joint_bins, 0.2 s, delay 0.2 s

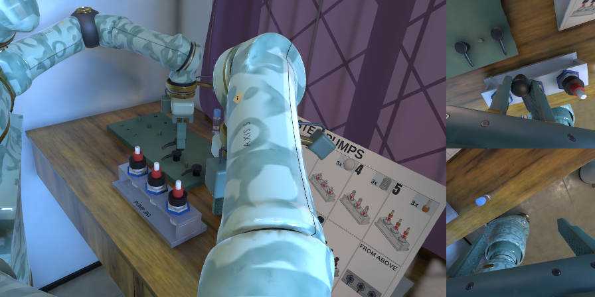R joints 126 53 -82 116 -117 134 -163, 441 -233 283, 0 0 -100, 0 -100 0, 110. L joints 121 48 -101 109 134 -106 80, 508 219 169, 1 0 -100, -23 -97 -1, 28. Torso joints 198. Base. Camera 259 -546 614, 37 78 -50, 92 -39 8

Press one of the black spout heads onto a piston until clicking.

128 128 128 128 128 128 128 255 128 105 128 129 126 138 145 0 128 128 128 128
